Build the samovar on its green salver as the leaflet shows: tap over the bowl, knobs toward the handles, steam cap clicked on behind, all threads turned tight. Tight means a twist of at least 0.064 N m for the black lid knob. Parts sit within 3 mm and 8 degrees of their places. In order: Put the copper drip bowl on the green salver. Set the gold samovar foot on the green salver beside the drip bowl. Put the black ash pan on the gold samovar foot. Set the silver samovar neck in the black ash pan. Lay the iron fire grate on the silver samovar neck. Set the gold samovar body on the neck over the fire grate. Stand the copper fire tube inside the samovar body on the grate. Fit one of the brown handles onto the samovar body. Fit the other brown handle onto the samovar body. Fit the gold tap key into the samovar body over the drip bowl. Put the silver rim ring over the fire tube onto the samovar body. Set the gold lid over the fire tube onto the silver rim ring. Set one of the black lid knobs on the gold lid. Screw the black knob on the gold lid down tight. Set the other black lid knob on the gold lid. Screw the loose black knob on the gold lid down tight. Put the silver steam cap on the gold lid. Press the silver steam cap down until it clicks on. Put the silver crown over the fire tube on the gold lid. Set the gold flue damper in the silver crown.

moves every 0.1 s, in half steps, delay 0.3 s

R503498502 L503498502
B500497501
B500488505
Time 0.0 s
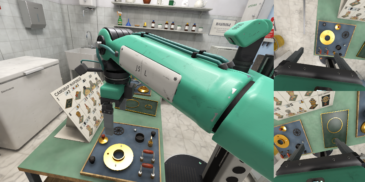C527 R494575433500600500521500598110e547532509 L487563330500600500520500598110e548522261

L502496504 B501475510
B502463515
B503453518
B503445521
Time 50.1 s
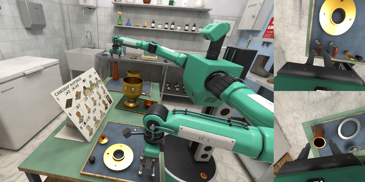C527 R450582581499600500598501480065e543540586 L517615332500600501514499599030e606556302

R503512500
hold
hold
R503498502500500500460
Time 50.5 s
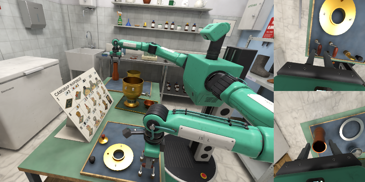C527 R450588581500600500598500480065e543542587 L517615332500600501514499599030e606555302

R502498501500500500460
R502498501500500500460
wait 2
R504498501500500500460
R503496500500500500490
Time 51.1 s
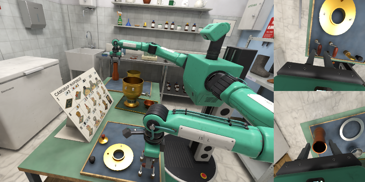C527 R450588581500600500598500480055e543542587 L517615332500600501514499599030e606556302

R503480500500500500490
R504458495500500500490
R509426484
R515406472
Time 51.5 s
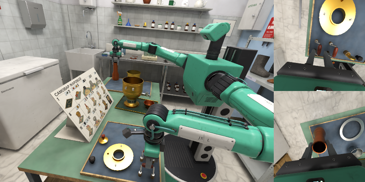C527 R450588581499600500598501480045e543542587 L517615332500600501514499599030e606556302

R524404453
R530416438
R536432422
R540446410
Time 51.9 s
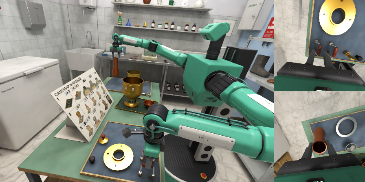C527 R452573577500600500598500480045e543536585 L517615332500600501514499599030e606556302

R546452402 L502498501
R548454396
R549454390e501470481
R549454390
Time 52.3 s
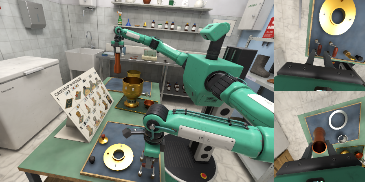C527 R458561562499600501598501480045e546529585 L517615332500600501514499599030e606556302

R549452390
R548454392
R548456392e496454455
R550454393499502502500e499444450
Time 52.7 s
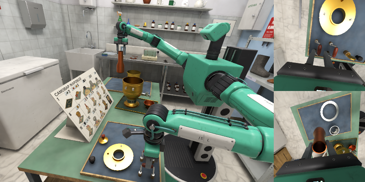C527 R469551536499600501598501480045e546523582 L517615332500600501514499599030e606556302

R550452393e497452446
R550454393e490462441
R547454393e488466435
R548454396e490466431
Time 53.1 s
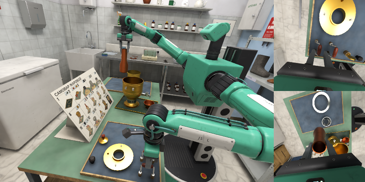C527 R477543516499600500598501479045e546514574 L517615332500600501514499599030e606556302

R548456399e491468430
R546460405e493470431
R543474410e493476434
R540494418e493486441
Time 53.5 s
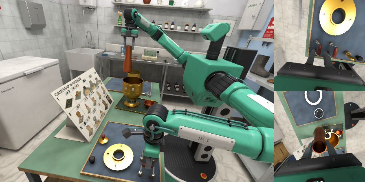C527 R488533490499600500598501479045e544506561 L517615332500600501514499599030e606556302

R532528432e488502459
R525556449e482516477
R516574474e480524493
R509576491e482528504
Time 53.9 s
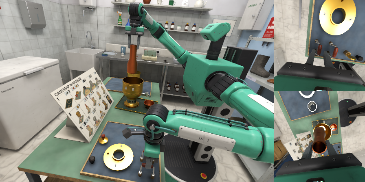C527 R496530470499600500598501479045e543501548 L517615332500600501514499599030e606555302

R504570501e483530510
R503566502e483528507
R503564502e485528507
R503564502e484528506
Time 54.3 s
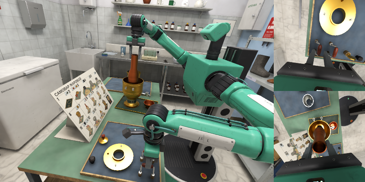C527 R498546465499600500598501479045e540505547 L517615332500600501514499599030e606555302

R503562502e485528504
R503560502e486526502
R502548504e489522502
R503532502
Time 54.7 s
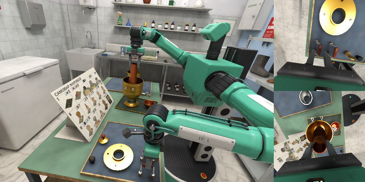C527 R498558464498600500598501479045e537511550 L517615332500600501514499599030e606556302

R503514502500502500500
hold
hold
hold
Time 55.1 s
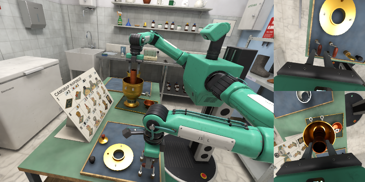C527 R498570465499600500598501479045e535515551 L517615332500600501514499599030e606555302

hold
R502494504
hold
R502496504
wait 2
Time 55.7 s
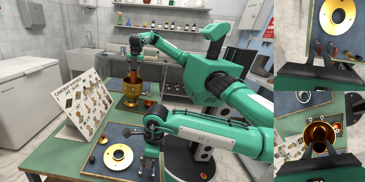C527 R498570465499600500598501478045e535515551 L517615332500600501514499599030e606555302

L502500501
R502500501 L502504501
R500502503 L502506501
R500504503 L500508503
R502504501 L500508503
R502504501 L502506501
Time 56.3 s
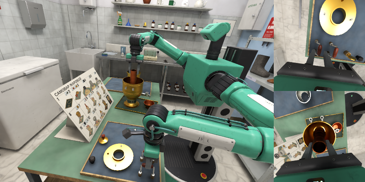C527 R498570465499600500598501478045e535516551 L517616332500600501514499599030e606555302

R503502502 L502506501
R503502502 L503508502
R503502502498500499500 L503508502
R503504502 L502508501
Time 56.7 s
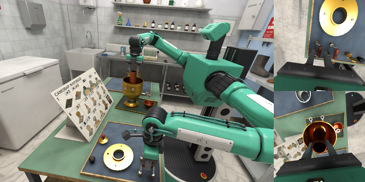C527 R498572465499600500598501478045e534516551 L517618332500600501514499599030e605555302

R502502501500500500500 L502508501
R502500501 L503506502
R502500501 L503506502
R503500502 L502506501
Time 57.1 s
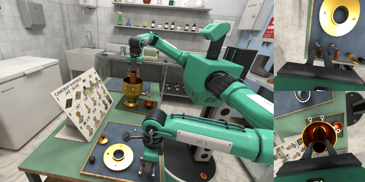C527 R498573465499600500598500478045e534517551 L517620332500600501514499599030e605556302

R502500504 L502504501
R502500504
hold
hold
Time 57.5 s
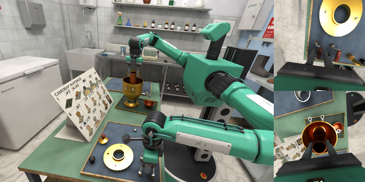C527 R498574465499600500598501478045e534518551 L517622332500600501514499599030e605556302

R502500501500500500511 L502498501499500502470
hold
hold
hold
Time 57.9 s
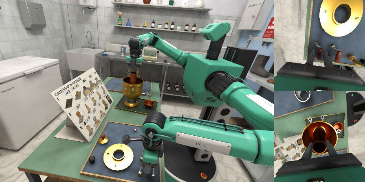C527 R498574465499600500598501478045e534518551 L517622332500600501514499599030e605556302

R502488504 L500486503
R504470505 L503468502501500498500
R502448518 L502442504
R498434540 L501416508
R494450567 L499400522
